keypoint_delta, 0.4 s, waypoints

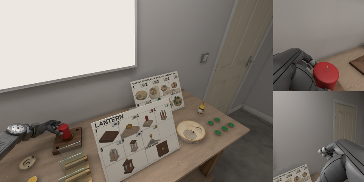R 358 -12 264, -53 62 58, 50 -33 80, 81, tips 13 -10 103, 18 89 104, 3 89 105, -11 90 102, -24 88 86. L -417 557 497, 71 69 18, 25 -1 -97, 29, tips 13 -10 105, 13 -65 105, 5 -38 53, -8 -35 47, -18 -35 43. Base. Head 20 31. Camera 663, 0 52 85, 100 0 0

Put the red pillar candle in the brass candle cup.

R500500500 L500502500497500516505500486t502480497i502519496m500500500r500501501l500500501 B500500500
